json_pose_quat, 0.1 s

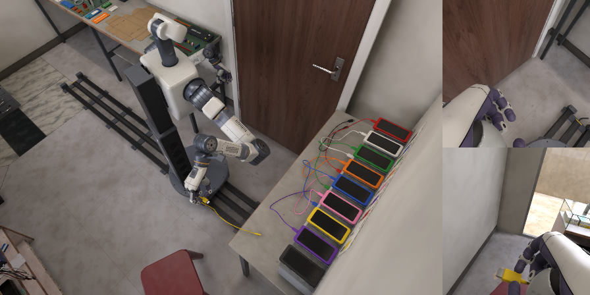R -206 -599 1100, -12 -47 -87, -97 -15 21, 5, tips 18 32 107, 18 59 108, 7 45 65, -10 43 57, -22 42 52. L 365 63 841, -51 -44 -74, -86 21 46, 14, tips 17 -26 106, 17 -67 108, 7 -43 74, -10 -40 66, -21 -39 60. Base. Camera -317 -1032 2104, 26 48 -84, 79 -60 -10
{"right": {"position": [-0.206, -0.599, 1.100], "rotation": [0.228, 0.749, -0.612, 0.109], "gripper": 0.005, "thumb": [0.018, 0.032, 0.107], "index": [0.018, 0.059, 0.108], "middle": [0.007, 0.045, 0.065], "ring": [-0.010, 0.043, 0.057], "little": [-0.022, 0.042, 0.052]}, "left": {"position": [0.365, 0.063, 0.841], "rotation": [0.359, 0.629, -0.689, -0.009], "gripper": 0.014, "thumb": [0.017, -0.026, 0.106], "index": [0.017, -0.067, 0.108], "middle": [0.007, -0.043, 0.074], "ring": [-0.010, -0.040, 0.066], "little": [-0.021, -0.039, 0.060]}, "base": [0.000, 0.000, 0.000]}

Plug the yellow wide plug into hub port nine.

{"right": {"gripper": 0.000, "thumb": [0.017, 0.035, 0.105], "index": [0.019, 0.055, 0.106], "little": [-0.021, 0.042, 0.051]}, "left": {"gripper": 0.015, "thumb": [0.017, -0.026, 0.107], "middle": [0.007, -0.043, 0.075], "little": [-0.021, -0.039, 0.059]}}
